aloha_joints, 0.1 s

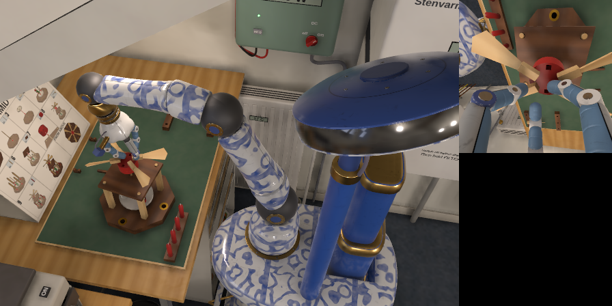R joints -4 19 -14 81 -2 91 31, 476 -66 1047, -20 -8 -98, 76 -64 -11, 29, tips 0 -20 147, 23 14 148, -18 10 147. Torso joints 447. Base. Camera 52 721 2062, 12 -63 -77, -98 -19 0
[-0.079, 0.336, -0.240, 1.421, -0.027, 1.581, 0.540, 0.20, 0.000, -0.020, 0.147, 0.023, 0.014, 0.148, -0.018, 0.010, 0.147, 0.447, 0.000, 0.000, 0.000]

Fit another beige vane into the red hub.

[-0.021, 0.299, -0.246, 1.426, -0.033, 1.593, 0.393, 0.21, 0.000, -0.022, 0.147, 0.021, 0.013, 0.148, -0.020, 0.011, 0.147, 0.447, 0.000, 0.000, 0.000]
